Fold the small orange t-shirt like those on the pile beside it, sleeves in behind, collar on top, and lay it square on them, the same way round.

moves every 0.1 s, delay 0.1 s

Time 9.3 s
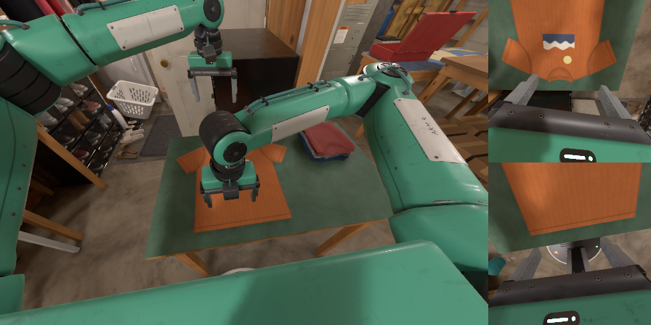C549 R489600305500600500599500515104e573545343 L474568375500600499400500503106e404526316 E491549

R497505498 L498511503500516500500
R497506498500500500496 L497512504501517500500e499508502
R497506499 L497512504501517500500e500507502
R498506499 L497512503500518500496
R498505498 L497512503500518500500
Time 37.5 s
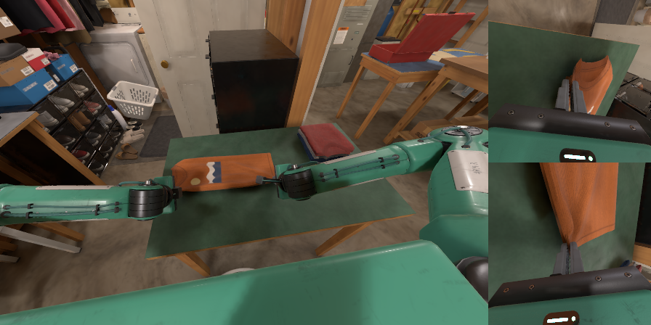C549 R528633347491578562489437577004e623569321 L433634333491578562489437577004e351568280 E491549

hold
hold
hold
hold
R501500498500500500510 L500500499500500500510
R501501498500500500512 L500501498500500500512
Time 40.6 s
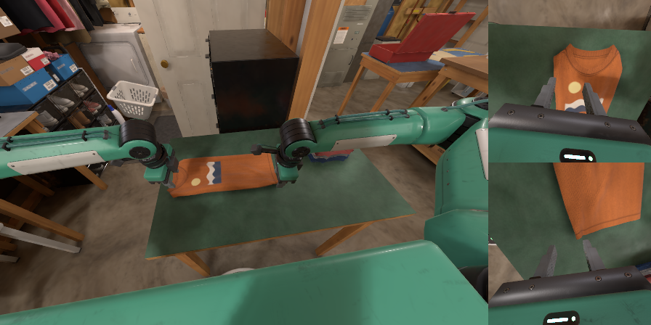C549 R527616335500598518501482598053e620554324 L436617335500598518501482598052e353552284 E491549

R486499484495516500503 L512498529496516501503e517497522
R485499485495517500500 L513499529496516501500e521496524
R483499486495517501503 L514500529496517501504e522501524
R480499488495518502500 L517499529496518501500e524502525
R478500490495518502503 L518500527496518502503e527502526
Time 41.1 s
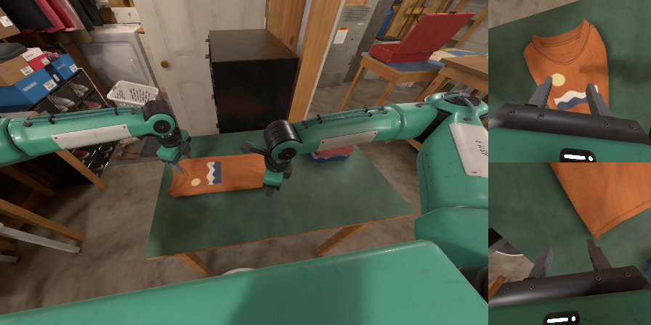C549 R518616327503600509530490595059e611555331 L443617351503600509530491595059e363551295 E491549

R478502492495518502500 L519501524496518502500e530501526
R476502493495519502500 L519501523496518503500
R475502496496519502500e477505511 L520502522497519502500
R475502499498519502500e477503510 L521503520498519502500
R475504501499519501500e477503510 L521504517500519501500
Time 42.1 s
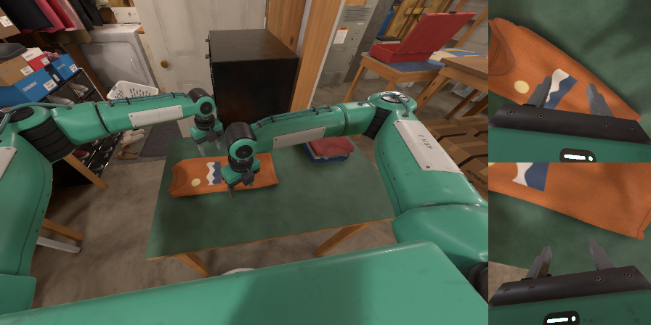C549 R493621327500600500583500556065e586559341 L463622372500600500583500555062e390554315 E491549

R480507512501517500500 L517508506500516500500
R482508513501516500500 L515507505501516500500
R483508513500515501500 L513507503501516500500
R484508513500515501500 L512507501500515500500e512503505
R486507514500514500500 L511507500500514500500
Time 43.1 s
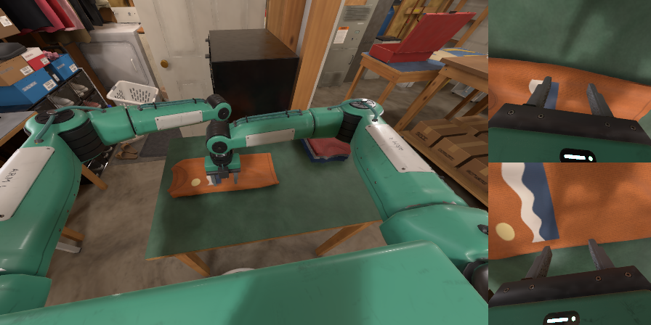C549 R480628338500600501599500514065e572565344 L474629375500600500599500514062e401559320 E491549

R500500499 L500500499
R500507499e500502500 L500507499
R500514499e499504500 L500514499
R500516500e499507500 L500516499
R500514500 L500514499
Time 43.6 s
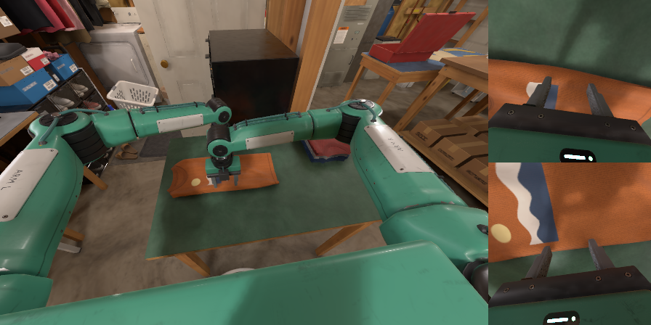C549 R480632338500600501599500514065e572565344 L474632375500600500599500514062e402560320 E491549

R501511499500500500497 L500511499
R501508499 L500508499
R500506499 L500505499
R500504499 L500504499
R500503499 L500503499
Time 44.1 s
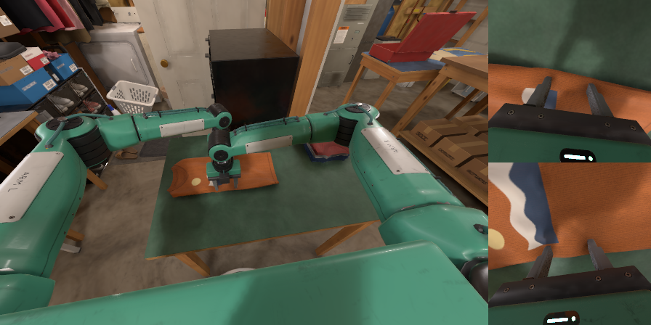C549 R479636339500600501599500514062e572568344 L474637375500600500599500514062e402563321 E491549

R500503499 L500503499500500500503
R500503499500500500503
hold
L500501500500500500497
hold
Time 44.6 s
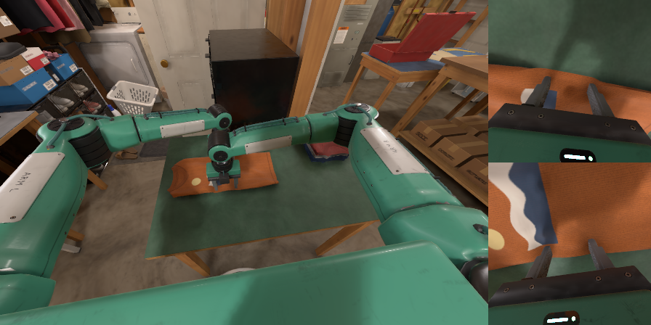C549 R479636339500600501599500514064e571568344 L474637376500600500599500514063e402564321 E491549

hold
hold
R501503499499500501492 L500501499501500500495
R501502499
hold
L499502499
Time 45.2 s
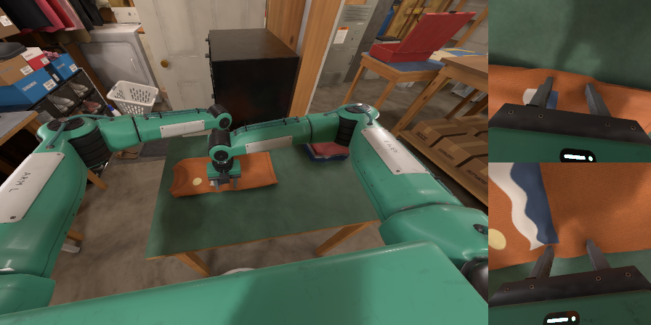C549 R480636339500600501599500514057e572568344 L474637376500600500599500514057e402564321 E491549

R499502499500500500496 L499502499500500500495
hold
hold
R500502499
R500502499500500501494 L500502499500500500495
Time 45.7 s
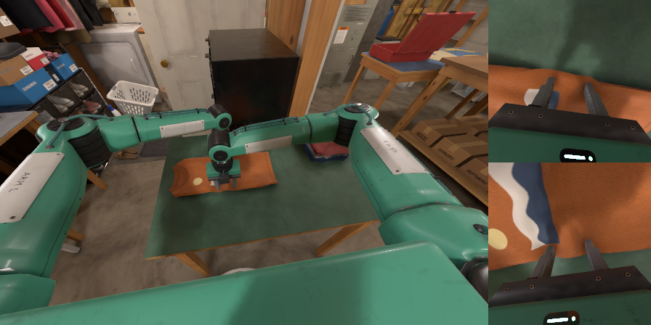C549 R479636339500600501599499514053e571568344 L474637376500600500599500514052e402564321 E491549

hold
hold
hold
R500502499499500500496 L500502499500500500495
hold
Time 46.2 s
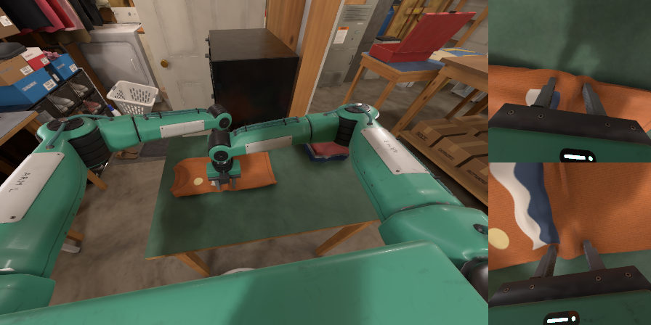C549 R480636339500600501599500514044e572568344 L474637376500600500599500514043e402564321 E491549

hold
hold
R500502499500500501495 L500502499500500500495
hold
hold
hold
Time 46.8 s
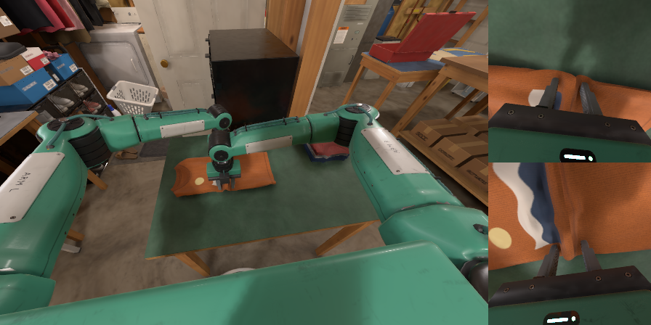C549 R480636339500600501599500514039e572568344 L474637376500600500599500514038e402564321 E491549

R500502499500500500494 L500502499500500500495
hold
hold
hold
R500502499499500500495 L500502499500500500494
hold
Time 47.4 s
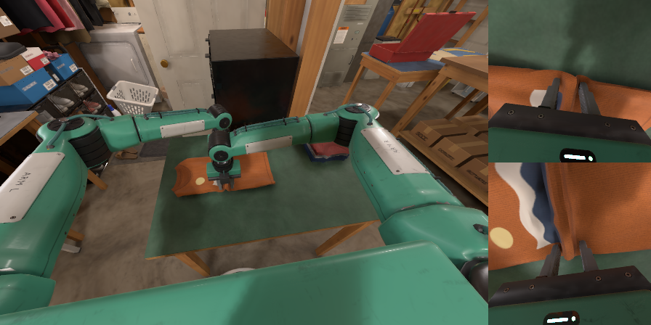C549 R480636339500600501599500514033e572568344 L474637376500600500599500514034e402564321 E491549

hold
hold
R500502499500500501494 L499502499500500500495
hold
hold
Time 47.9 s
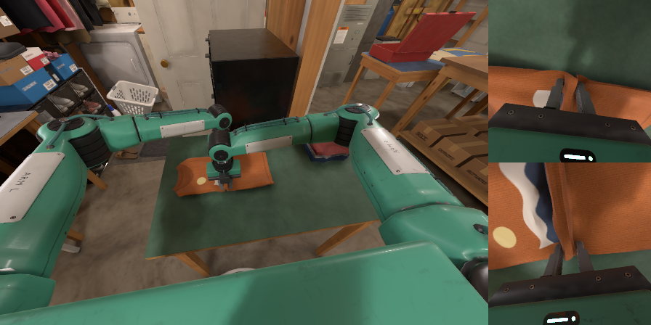C549 R480636339500600501599500514024e572568344 L474637376500600500599500514023e402564321 E491549

hold
R500503499500499500496 L500502499500499500496
hold
L500502499500500500500
hold
R500502499499500500493 L500502499500500500494
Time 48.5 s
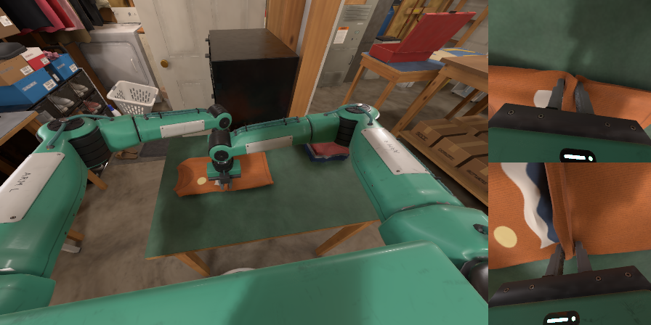C549 R480636339500600501599500515020e572568344 L474637376500600500599500514020e402564321 E491549

hold
R500503499500500500500
hold
R500502499500500500495 L500502499500500500495
hold
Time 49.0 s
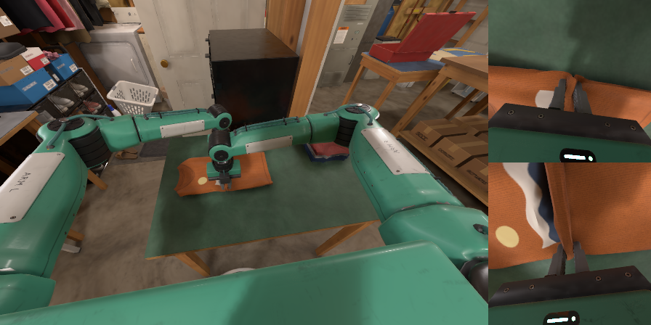C549 R480636339500600501599500514015e572568344 L474637376500600500599500514015e402564321 E491549

R500503499
hold
R500503499500500500495 L499502498500500500496
hold
hold
hold
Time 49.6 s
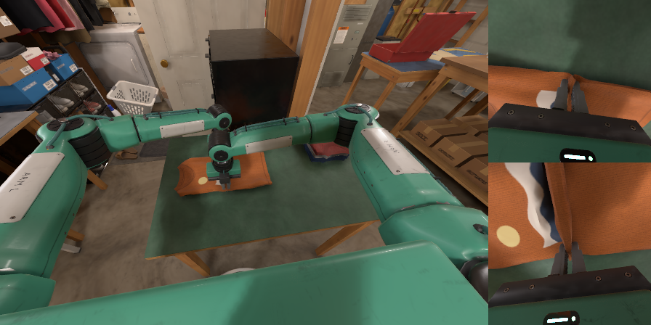C549 R479636339500600501599500514008e572568344 L474637376500600501599500514008e402564321 E491549

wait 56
R500501498 L499500499
R500499498 L499498499
R500497498 L499496499e502496501
R500494498 L500493499
R501491498 L500490499
R501489499 L500489499
R500487499 L500487499
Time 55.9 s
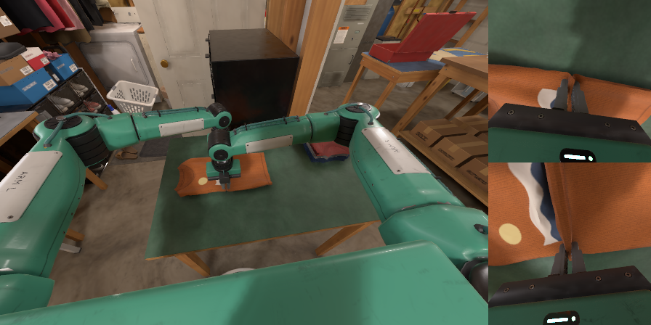C549 R480634338500600501599500514008e572567344 L474635375500600500599500514008e402562320 E491549

R500486499 L500486499
R500484499 L500484499
R500483499 L500483499
R500482498 L500481499
R500481498 L500480500
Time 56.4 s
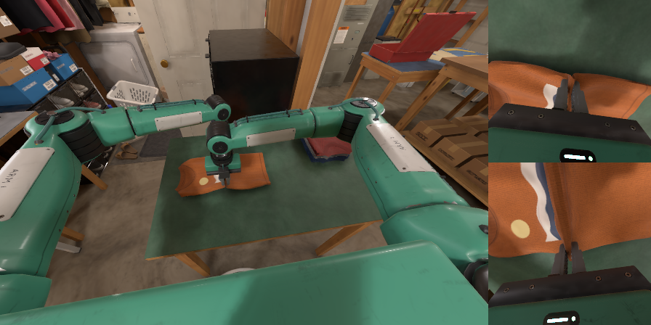C549 R480627338500600501599500514008e573564344 L474628375500600500599500514008e401559320 E491549

R500479499 L500479500e501489500
R500479499 L500479499e501488500
R500477499 L500477499
R500477498 L500477499
R500476499 L500476499
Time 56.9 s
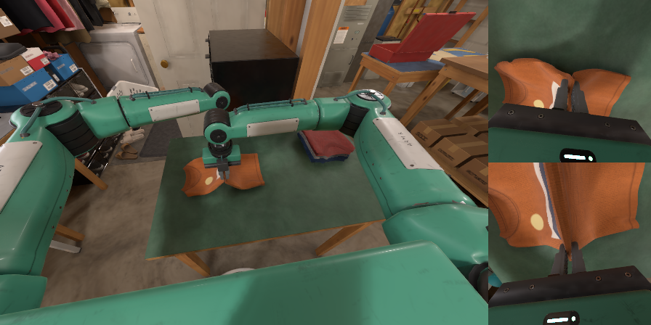C549 R480617338500600501599500514008e573559344 L474618376500600500599500514008e400553320 E491549

R500476499 L501475499
R500475500e499484499 L500475499
R500475499e499484499 L500475499e504487501
R500474499 L500475499
R500474499 L500473499
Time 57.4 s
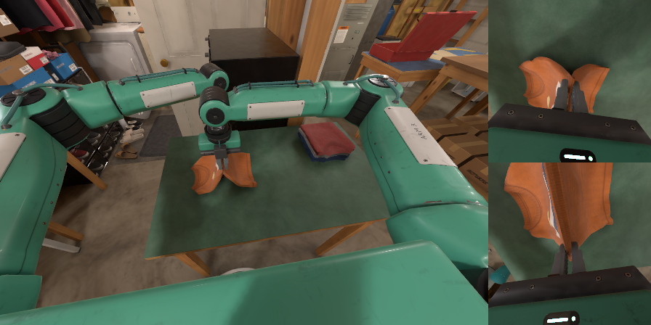C549 R480603338500600501599500514008e573550344 L474605375500600500599500514008e400547319 E491549

R500476499 L500475498
R500475500 L500475499
R500475499 L500475500
R500475499 L500475499
R500475499500499500500 L500475498500499500500e504487499
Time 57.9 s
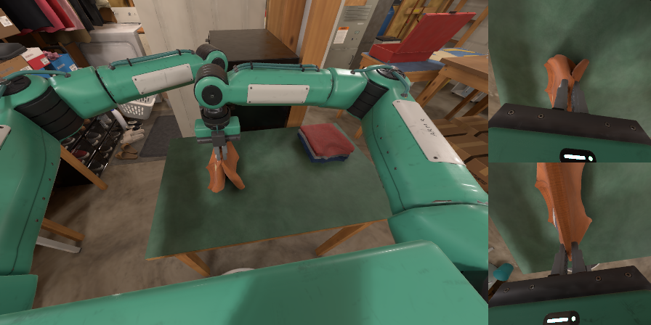C549 R480592338500600501599500514008e573545343 L474593376500600500599500514008e401541319 E491549

R502476499500498500500 L500476498500498500500e505485499
R504477499500496500500 L499477498500496500500
R505478499500495500500 L498478498500495500500
R507479499500493500500 L497479498500493500500
R508480500500491500500 L496479497500491500500
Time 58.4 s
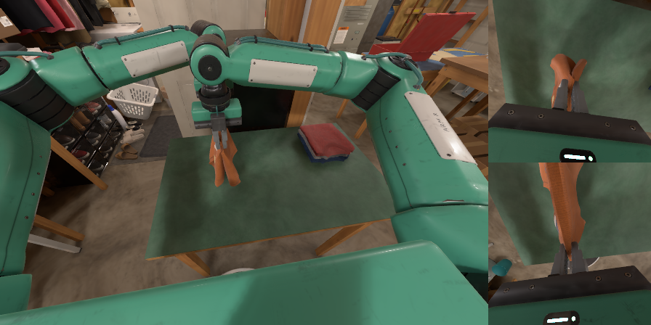C549 R481580338500600500598500519008e573539342 L474581375500600500598500519008e402535317 E491549

R510481500500489500500 L496480495500489500500
R511482500500488500500 L496482495500488500500
R513483501501487500500e511492496 L496484494500487500500
R514485501501486500500e513487494 L496485494500485500500
R514487502500485500500e514485493 L496487492500484500500
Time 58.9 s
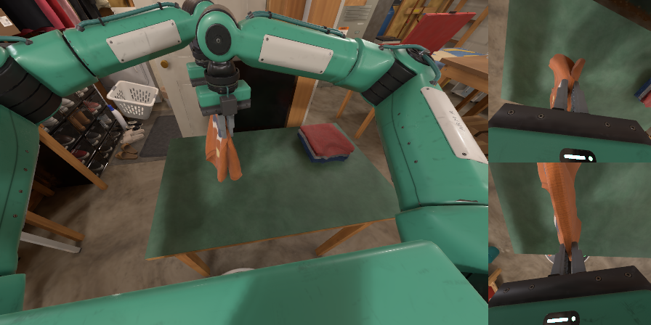C549 R487570338500600500592500538008e578536341 L472571374500600500592500538007e400530316 E491549

R514489503500483500500e513490494 L495488492500484500500
R514491503500482500500 L495490491500483500500
R515492504500482500500 L495492490500482500500e495492495
R515494505500482500500e513498496 L496494489500482500500
R514496506501482500500e514493494 L496496488500481500500
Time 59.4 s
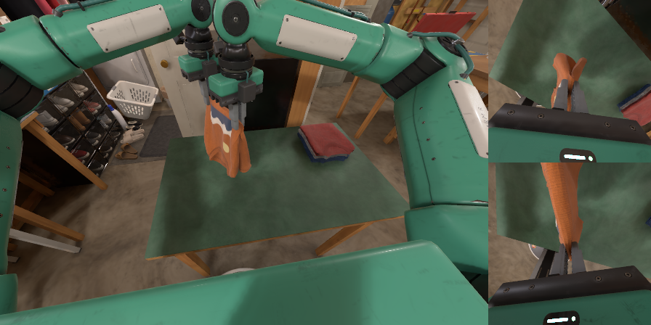C549 R494565341499600500577500564008e585532338 L469566370500600500577500564007e397526313 E491549

R513498506501481500500e512496495 L497498487499481500500
R513499507500481500500 L498499487499481500500
R513499508500481500500 L499499487500481500500
R512499508500481500500 L499499487500482500500
R511499508501481500500e508500497 L499499486500482500500
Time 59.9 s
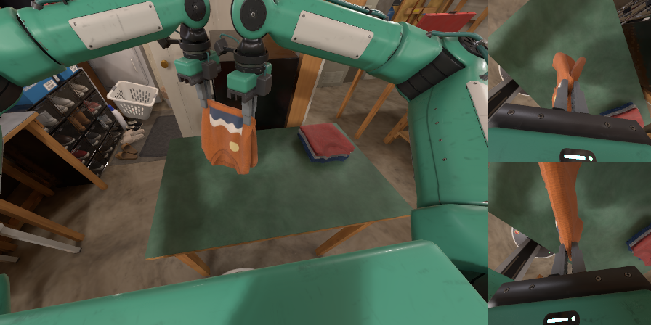C549 R501564345499600500551500586008e592531336 L468565364500600500551500586007e394523310 E491549

R509499508501482500500e510492494 L500499486500482500500
R508499508501483500500e507496496 L501499486500482500500
R508499507500483500500e504503499 L502499486500483500500
R507500508500484500500e503505500 L502499487500484500500
R506499508500485500500 L503499488500485500500
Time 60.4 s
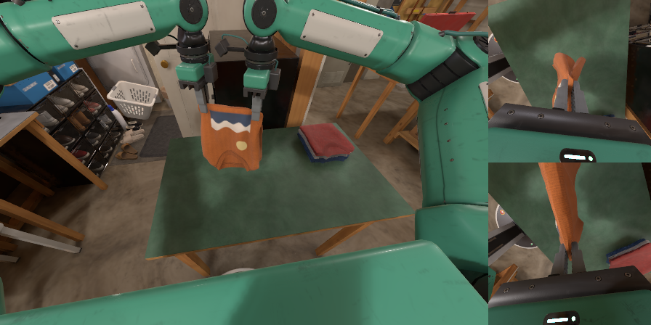C549 R506564349500600500521500598008e596531334 L468565357500600500521500598007e391521308 E491549

R505499506501486500500 L503499488500486500500
R504499506501487500500 L503499489500488500500
R503499505501489500500 L503499490500489499500e500495498
R502499505500490500500 L503499491500490499500
R501499503500492500500 L502499492500492500500
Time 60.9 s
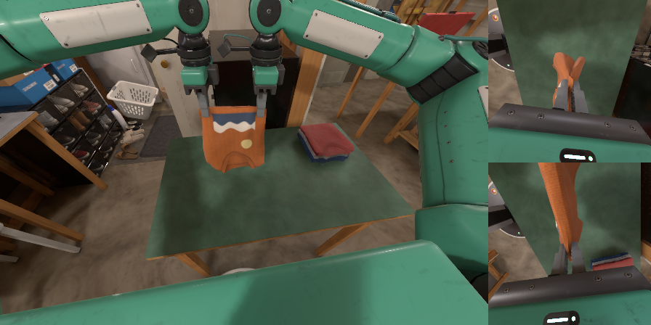C549 R509564353500600501497499600008e597533334 L470565352500600500497500600007e390518306 E491549

R501499502500493500500 L502500494500493500500
R501499501500495500500e499499500 L502499495500495500500
R501499501e501495498 L501499496500497500500
Re499495499
hold
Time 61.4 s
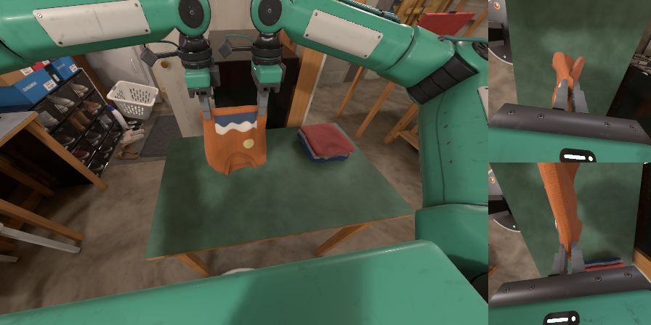C549 R509564355500600500486500599008e597532334 L471565350500600500486500599007e390517305 E491549

hold
R499500499500499500500
hold
R500499498
hold
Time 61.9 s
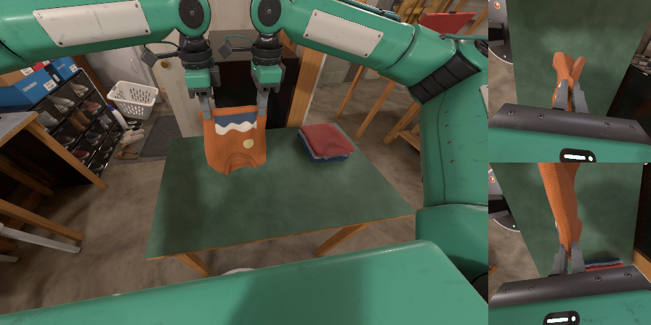C549 R509565355500600500485500599008e597532334 L471566350500600500486500599007e390517305 E491549

hold
L500499499
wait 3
B500498500
B500491500
B501481500
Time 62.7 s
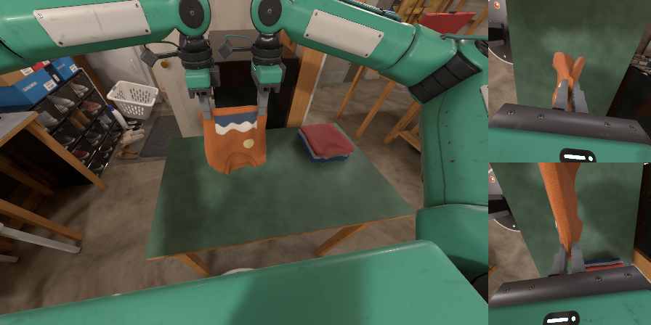C549 R509564355500600500486500599008e598532334 L471566350500600500486500599007e390517306 E491549

B502470500
B503459500
B503450500
B503443500
B503437500
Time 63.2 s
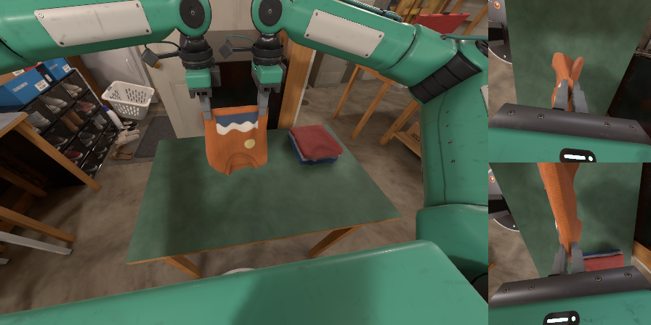C549 R510564355500600500486500599008e598532334 L472566350500600500486500599007e391517306 E491549

B504433500
B504429500
B504430500
B504431500
B504434500
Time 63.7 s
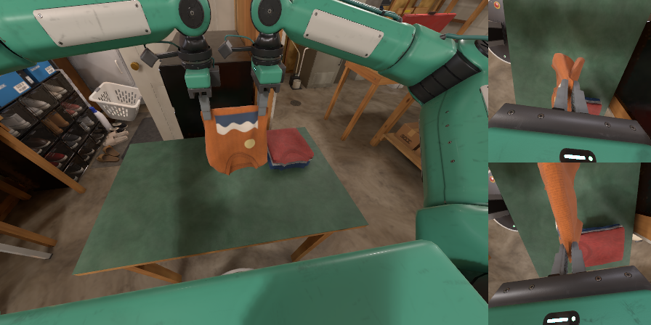C549 R509565355500600500486500599008e597532333 L471566350500600500486500599007e390517305 E491549

B503438500
B502445500
B502452500
B502462500
B502472499
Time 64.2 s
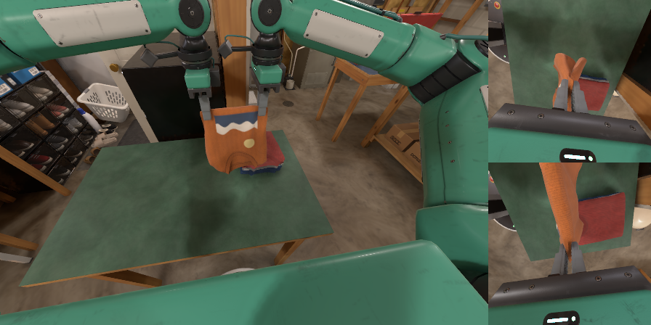C549 R509565355499600500486500599008e596532333 L471565350500600500486500599007e389517305 E491549

B501482500
hold
hold
hold
hold
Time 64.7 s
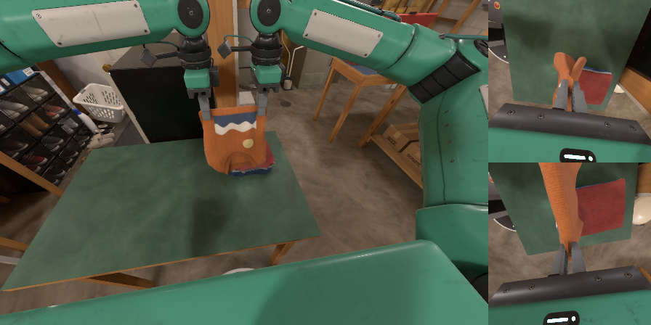C549 R509564355500600500485500599008e597532334 L471565350500600500486500599007e389517305 E491549

hold
hold
R500499499
hold
hold
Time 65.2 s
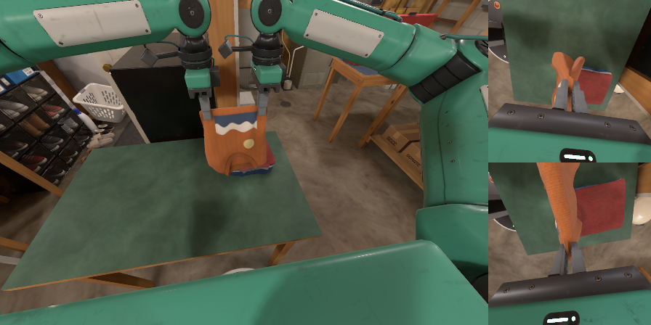C549 R509564355500600500486500599008e597532334 L471565350500600500486500599007e390517305 E491549

hold
hold
hold
hold
hold
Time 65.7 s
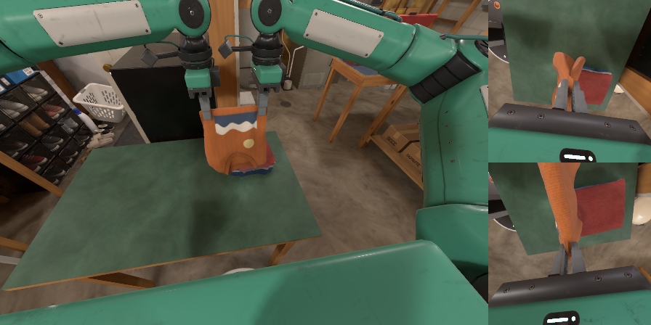C549 R509564355500600500486500599008e598532334 L471566350500600500486500599007e390517305 E491549

hold
hold
hold
hold
hold
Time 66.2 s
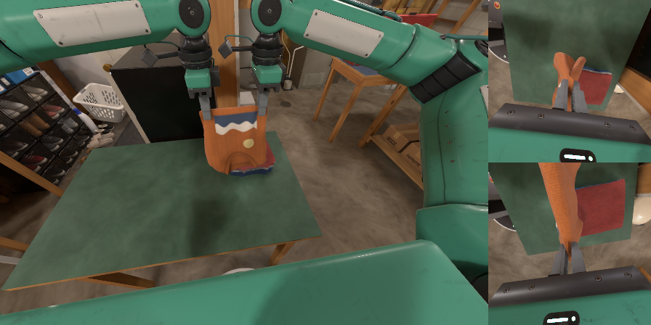C549 R509564355500600500486500599008e598532334 L471566350500600500486500599007e390517305 E491549

hold
hold
R505500495 L505500495
R510501492 L511501492
R514501490 L515501490
R515501490 L515501490
